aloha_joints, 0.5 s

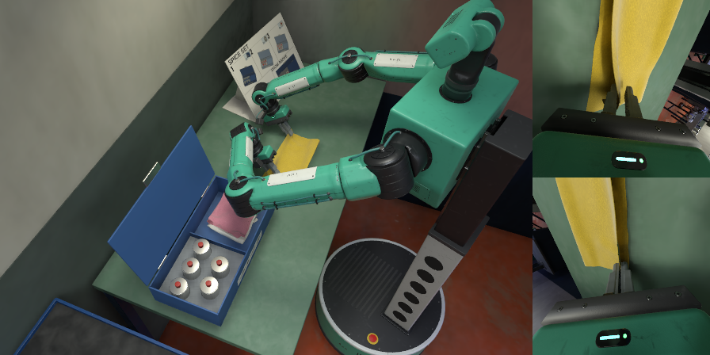R joints 74 -6 -118 31 -64 97 -75, 612 -39 873, -56 -18 -81, 75 29 -59, 2. L joints 61 34 -86 78 -78 89 -29, 517 165 876, -55 -22 -81, -76 -26 59, 14. Torso joints 762. Base. Camera -140 946 2135, 41 -46 -78, -75 -66 -1
[1.070, 0.589, -1.503, 1.369, -1.361, 1.546, -0.504, 0.13, 1.300, -0.104, -2.060, 0.549, -1.109, 1.697, -1.304, 0.02, 0.762, 0.000, 0.000, 0.000]

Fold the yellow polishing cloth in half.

[1.063, 0.636, -1.502, 1.400, -1.363, 1.546, -0.520, 0.13, 1.299, -0.104, -2.060, 0.548, -1.108, 1.698, -1.305, 0.00, 0.762, 0.000, 0.000, 0.000]
